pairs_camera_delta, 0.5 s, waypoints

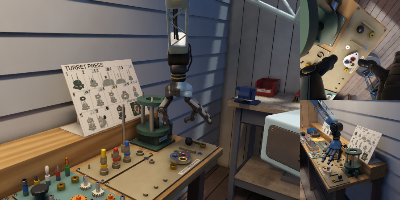R 121 92 1101, 3 97 24, 99 0 -15, 58, tips 0 -50 175, 30 125 157, 0 31 160, -30 124 157. Camera 488, 2 -97 -24

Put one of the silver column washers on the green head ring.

position x=-5 y=+56 z=+12 rotation rx=-0.2 ry=+1.5 rz=+0.8 grip=-24 thumb thumb_x=+0 thumb_y=+17 thumb_z=-15 index index_x=+0 index_y=+0 index_z=+0 middle middle_x=+0 middle_y=-5 middle_z=+0 ring ring_x=+0 ring_y=+0 ring_z=+0
